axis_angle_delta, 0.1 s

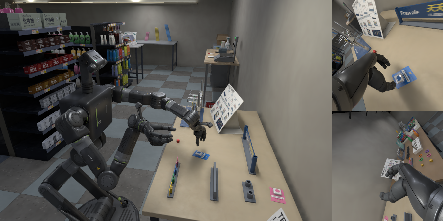R 524 -243 349, 100 -3 4, -3 -100 -3, 54, tips 15 12 124, 24 81 125, 7 81 125, -10 40 66, -21 40 60. L 643 144 95, 3 -2 -100, -34 -94 1, 53, tips 15 -12 124, 24 -81 125, 6 -81 125, -10 -40 66, -21 -39 59. Base. Camera 666 -1083 827, -18 90 -40, 98 20 1

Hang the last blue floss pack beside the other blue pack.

right position: 0.0 0.0 0.0; rotation: -0.87 -0.40 0.29 0.1; gripper: 5.4; thumb: 0.0 0.0 0.0; index: 0.0 0.0 0.0; middle: 0.0 0.0 0.0; little: 0.0 0.0 0.0
left position: -0.1 -0.6 -2.6; rotation: 0.64 0.74 0.23 1.7; gripper: 5.4; thumb: 0.0 0.0 0.0; index: 0.0 0.1 0.0; middle: 0.0 0.0 0.0; ring: 0.0 0.0 -0.1; little: 0.0 0.0 0.0
base: 0.0 0.0 0.0
